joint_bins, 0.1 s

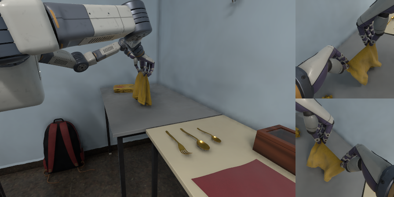R joints 101 -5 -106 61 69 -58 80, 682 146 1001, 8 16 -98, 100 0 8, 0, tips 16 38 125, 21 54 127, 4 53 126, -13 47 122, -27 49 109. L joints 68 31 -34 57 74 -78 -23, 722 262 1000, -3 -18 -98, -81 58 -8, 0, tips 16 -38 125, 21 -54 127, 3 -52 126, -13 -47 121, -28 -49 109. Torso joints 670. Camera 119 -618 1142, 57 76 -31, 80 -60 0

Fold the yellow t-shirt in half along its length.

126 128 129 133 120 126 134 0 128 128 128 128 128 128 128 128 128 128 128 128 128 128 128 123 131 130 134 129 131 129 0 128 128 128 128 128 128 128 128 128 128 128 128 128 128 128 128
